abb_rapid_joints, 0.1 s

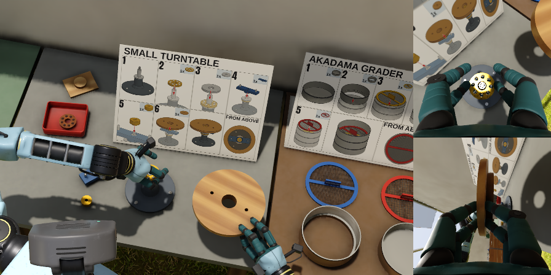R joints -4 29 6 102 122 -63 97, 483 -186 125, 44 89 11, 4 10 -99, 5, tips 18 -11 131, 19 10 130, -19 10 130, -19 -10 131. L joints 81 55 -86 126 -127 63 -37, 506 110 117, 57 -27 -77, -42 -91 0, 37, tips 19 27 131, 19 -26 131, -19 -29 131, -19 29 131. Torso joints 649. Base. Camera -275 -353 1717, 50 21 -84, 49 -87 8
T_ROB_R: MoveAbsJ [-4.5,28.7,6.4,102.3,121.6,-62.8,97.5], vmax, fine, tool0;
T_ROB_R: g_MoveTo 4.7;
T_ROB_R: Set_thumb [18.0,-11.1,130.6];
T_ROB_R: Set_index [18.6,9.8,130.3];
T_ROB_R: Set_middle [-18.6,10.2,130.4];
T_ROB_R: Set_ring [-18.6,-10.5,130.6];
T_ROB_L: MoveAbsJ [81.2,55.5,-86.5,125.8,-126.7,63.4,-37.2], vmax, fine, tool0;
T_ROB_L: g_MoveTo 36.7;
T_ROB_L: Set_thumb [18.9,26.6,131.1];
T_ROB_L: Set_index [18.6,-26.3,131.3];
T_ROB_L: Set_middle [-18.6,-29.1,131.3];
T_ROB_L: Set_ring [-18.6,29.1,131.4];
Set_torso [649.3];
Set_base [0.0,0.0,0.0];

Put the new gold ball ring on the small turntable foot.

T_ROB_R: MoveAbsJ [-4.5,28.4,6.4,102.2,121.9,-62.9,97.1], vmax, fine, tool0;
T_ROB_R: g_MoveTo 0.0;
T_ROB_R: Set_thumb [17.9,19.9,110.6];
T_ROB_R: Set_index [17.6,-31.2,98.3];
T_ROB_R: Set_middle [-19.6,-32.0,95.3];
T_ROB_R: Set_ring [-18.6,35.3,77.7];
T_ROB_L: MoveAbsJ [80.9,55.5,-86.6,125.9,-127.1,63.2,-37.0], vmax, fine, tool0;
T_ROB_L: g_MoveTo 37.2;
T_ROB_L: Set_thumb [18.8,26.8,131.1];
T_ROB_L: Set_index [18.6,-26.7,130.6];
T_ROB_L: Set_middle [-18.6,4.9,118.3];
T_ROB_L: Set_ring [-18.6,-4.9,118.4];
Set_base [0.0,0.1,0.0];
